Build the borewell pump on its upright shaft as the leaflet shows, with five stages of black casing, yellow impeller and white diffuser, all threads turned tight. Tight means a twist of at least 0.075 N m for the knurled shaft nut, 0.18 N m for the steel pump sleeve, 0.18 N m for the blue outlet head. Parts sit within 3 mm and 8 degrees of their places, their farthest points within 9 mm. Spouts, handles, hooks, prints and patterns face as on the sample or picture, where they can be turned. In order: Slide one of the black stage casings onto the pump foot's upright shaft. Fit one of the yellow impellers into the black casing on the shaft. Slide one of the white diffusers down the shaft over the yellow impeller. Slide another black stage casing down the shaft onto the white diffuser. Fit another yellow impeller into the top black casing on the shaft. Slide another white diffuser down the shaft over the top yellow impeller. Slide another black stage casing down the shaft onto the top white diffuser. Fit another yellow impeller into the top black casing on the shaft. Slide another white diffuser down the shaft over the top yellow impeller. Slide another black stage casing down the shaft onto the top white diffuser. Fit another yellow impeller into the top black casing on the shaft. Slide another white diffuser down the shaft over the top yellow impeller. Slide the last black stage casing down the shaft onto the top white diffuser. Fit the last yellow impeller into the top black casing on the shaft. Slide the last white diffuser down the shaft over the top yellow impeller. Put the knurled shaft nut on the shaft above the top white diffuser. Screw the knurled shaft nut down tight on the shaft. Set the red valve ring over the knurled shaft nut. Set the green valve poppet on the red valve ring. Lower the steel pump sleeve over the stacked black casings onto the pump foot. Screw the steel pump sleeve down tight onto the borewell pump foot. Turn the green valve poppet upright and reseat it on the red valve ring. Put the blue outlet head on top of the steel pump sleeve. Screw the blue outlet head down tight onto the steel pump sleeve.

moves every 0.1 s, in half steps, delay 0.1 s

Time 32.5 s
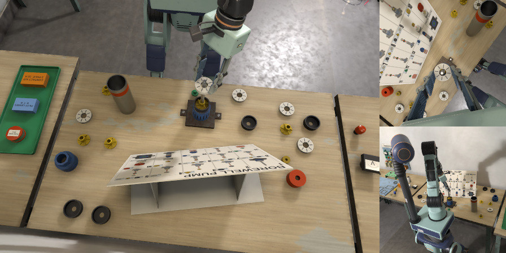C566 R516649350480596481430500572047e509516415

R499576502
R500554500497496500500
R500534500497484500500
R499522502500470500500e495506491
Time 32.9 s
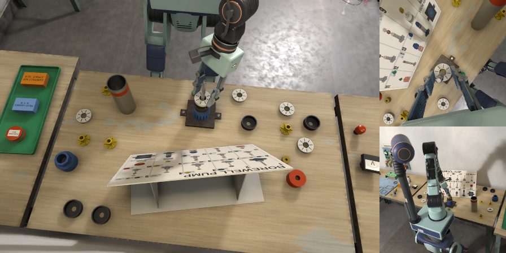C566 R516664351481596480428500570047e515521405

R497514500500462500500
R497514500500464500500
R496516499502476501500
R497516497503492500500
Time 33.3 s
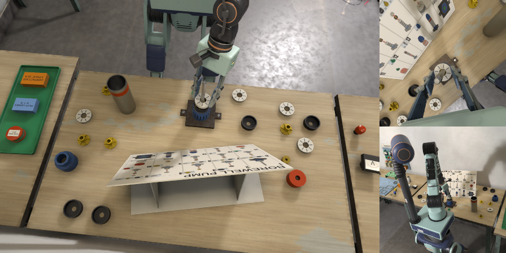C566 R517666351486596475413500549047e513520406

hold
hold
R497506497
R497500497
